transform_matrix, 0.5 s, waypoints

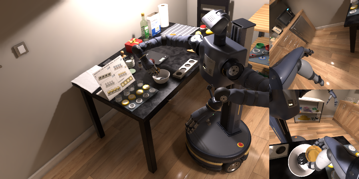R 387 -287 868, -47 1 -88, 3 100 0, 56, tips 15 10 124, 21 81 125, 3 82 125, -13 76 121, -28 77 109. L 431 400 940, 0 0 -100, -99 17 0, 96, tips 15 12 123, 21 -106 124, 4 -106 125, -13 -107 122, -28 -104 102. Base. Camera 875 1123 1875, -16 -77 -61, -94 31 -15
right matrix: -0.884 0.034 -0.466 0.387 0.032 0.999 0.013 -0.287 0.466 -0.004 -0.885 0.868; gripper: 0.056; thumb: 0.015 0.010 0.124; index: 0.021 0.081 0.125; middle: 0.003 0.082 0.125; ring: -0.013 0.076 0.121; little: -0.028 0.077 0.109
left matrix: -0.170 -0.985 0.000 0.431 -0.985 0.170 0.000 0.400 0.000 0.000 -1.000 0.940; gripper: 0.096; thumb: 0.015 0.012 0.123; index: 0.021 -0.106 0.124; middle: 0.004 -0.106 0.125; ring: -0.013 -0.107 0.122; little: -0.028 -0.104 0.102
base: 0.000 0.000 0.000

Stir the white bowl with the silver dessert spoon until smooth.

right matrix: -0.884 -0.004 -0.467 0.387 -0.002 1.000 -0.005 -0.282 0.467 -0.003 -0.884 0.865; gripper: 0.041; thumb: 0.015 0.028 0.122; index: 0.021 0.072 0.124; middle: 0.004 0.074 0.124; ring: -0.013 0.074 0.121; little: -0.028 0.078 0.109
left matrix: -0.170 -0.985 0.001 0.430 -0.985 0.170 -0.001 0.400 0.001 -0.001 -1.000 0.940
